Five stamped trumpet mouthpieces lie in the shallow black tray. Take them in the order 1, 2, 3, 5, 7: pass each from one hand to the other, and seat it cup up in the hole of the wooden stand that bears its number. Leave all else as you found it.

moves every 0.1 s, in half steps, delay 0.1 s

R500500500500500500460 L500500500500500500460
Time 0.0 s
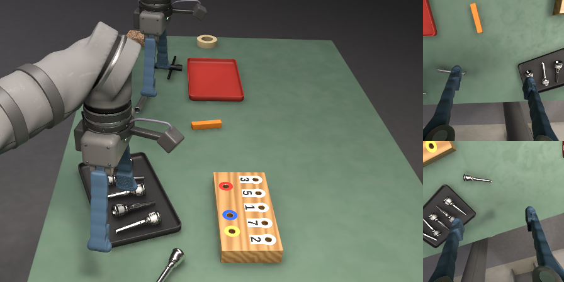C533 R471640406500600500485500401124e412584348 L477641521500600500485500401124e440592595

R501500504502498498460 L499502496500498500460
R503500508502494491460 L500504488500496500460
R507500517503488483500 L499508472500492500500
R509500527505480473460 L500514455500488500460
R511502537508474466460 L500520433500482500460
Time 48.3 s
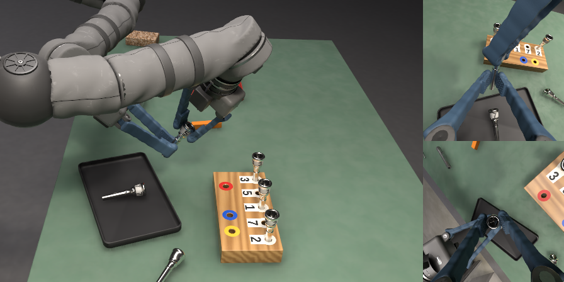C533 R496642473468587539574548453021e444587408 L490652471576565497502493400010e456605555

hold
hold
hold
L496496501
L488492500
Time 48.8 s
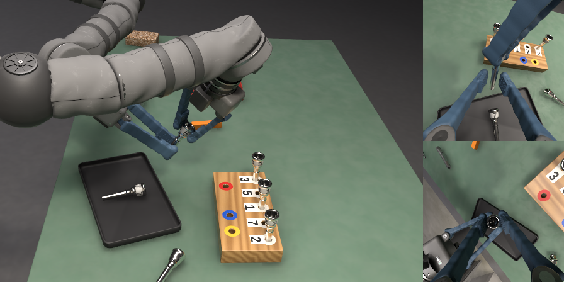C533 R496642473468587539574548453021e444587408 L490652471576565497502493400023e456605555

R506500499502500498500 L475486498499498504500
R514500497501500494500 L462486495498498513500
R527502493502500487500 L456494492498494523500
R543504488503500481500 L455508488498492533500
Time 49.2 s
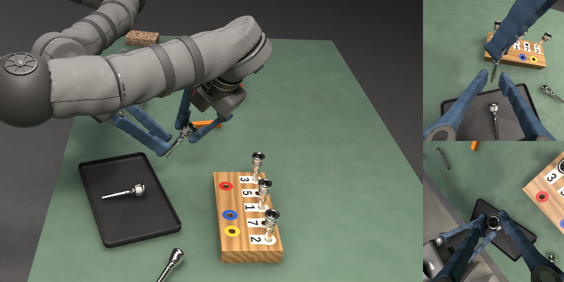C533 R497642473470587539575547454021e444587408 L486650471573568497503493400023e456605555

R560506483503500473500 L456520484497490541500
R576508480504500465500e499498484 L456526482496488545500
R587508478505500458500 L456528480496486547500
R595508476504500455500 L454530480495486550500
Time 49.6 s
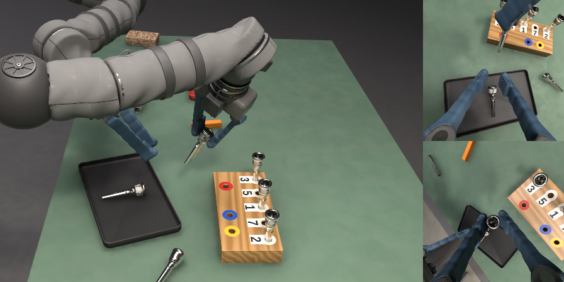C533 R507643470483590540582536455021e444588407 L478653468556583500510493401023e457604551

R599506476506500454500 L456530480495488550500
R599506476506500454500 L456530480495488550500
R589508478505500458500 L456530480495488550500
R577510478503502463500 L456532480497488549500
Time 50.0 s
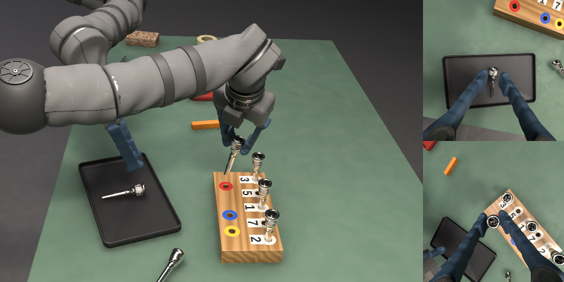C533 R523645466506590543588516456021e443589405 L471658465531595501520495402023e457603548

R560516485503502471500 L458536481496488545500
R545522488502502477500 L464540482497490539500
R529526493501500486500 L473540487497492529500
R516524497 L484534493497496519500
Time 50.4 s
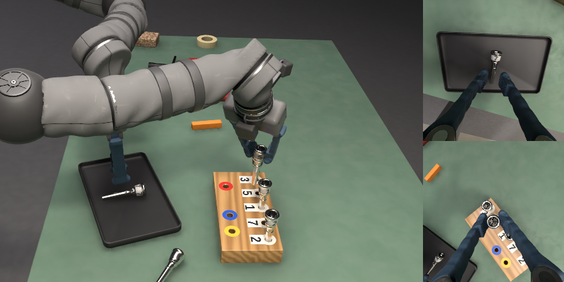C533 R533647463520587544589502455021e443591404 L464664462506600501527499404023e457605545

R506518499501500496500 L491524498
hold
R500504500
hold
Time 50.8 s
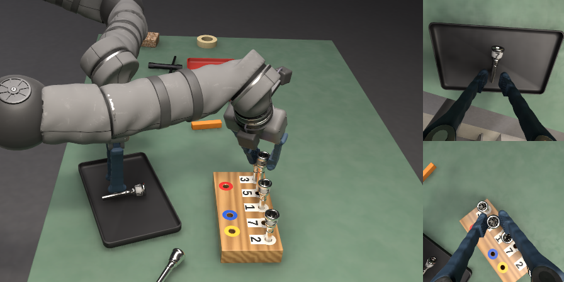C533 R534650463522587545589500455021e442594403 L462668461500600500528500404023e456609544

hold
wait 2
R500502500 L500502500
R502506500 L500506500
R502510500 L500510500
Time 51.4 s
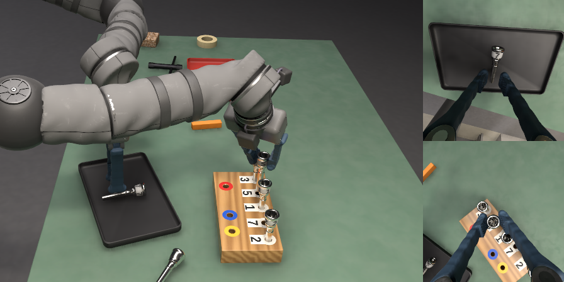C533 R534651463522587545590500455021e442594404 L462668461500600500528500404023e456609544

R500512500 L500512500
R500512500 L500512500
R500512500 L500512500
R500512500 L500512500
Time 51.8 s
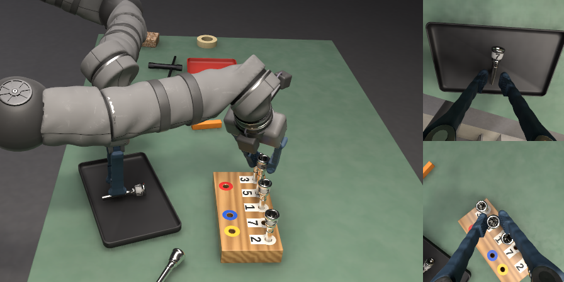C533 R535653463522587545590500455021e442595404 L462670461500600500528500404023e455610544

R500512500 L500512500
R500512500 L500512500e494516499
R500512500 L500512500
R500512500 L500512500
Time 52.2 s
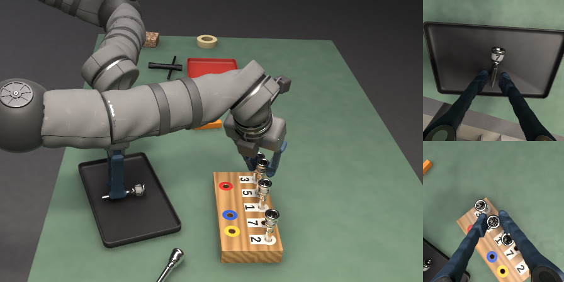C533 R535655463522587545590500455021e442596405 L462672461500600500528500404023e455611544

R500512500 L500512500
R500512500 L500512500
R500512500 L500514500
R500512500 L500512500
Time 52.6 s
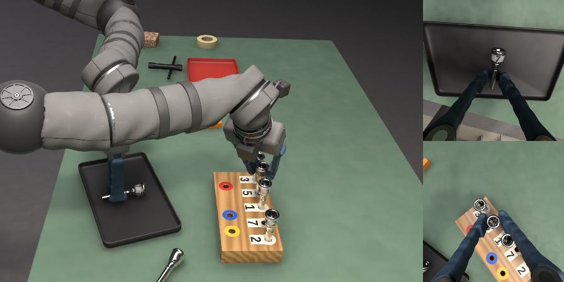C533 R535657463522587545590500455021e442597405 L462674461500600500528500404023e454613544

R500512500 L500512500
R500510500 L500510500
hold
hold
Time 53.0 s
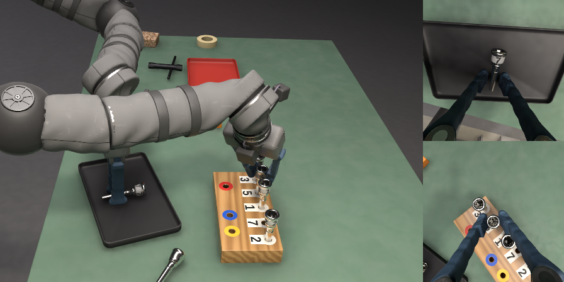C533 R535659463522587545589500455021e441597406 L462676461500600500528500404023e453615544

hold
R500504500500500500514 L500502500500500500490
L500502500500500500490
L500502500500500500490
hold
R500500500 L500500500500500500487
